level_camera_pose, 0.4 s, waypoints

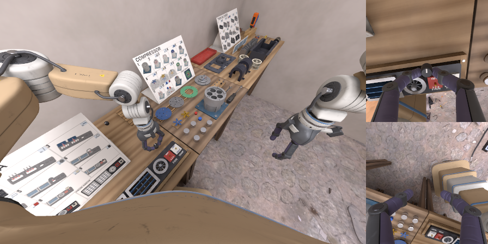R 323 398 182, 0 100 0, -28 0 -96, 50, tips 0 -34 146, 0 33 146. L -125 520 240, 9 99 -8, 72 0 69, 16, tips 0 16 145, 0 -16 146. Base. Camera 608, 0 81 58, 100 0 0
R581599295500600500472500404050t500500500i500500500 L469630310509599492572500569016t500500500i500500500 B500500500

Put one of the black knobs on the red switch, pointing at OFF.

R581599295500600500472500404051 L484631302512599490564500577001t500485493i500523490
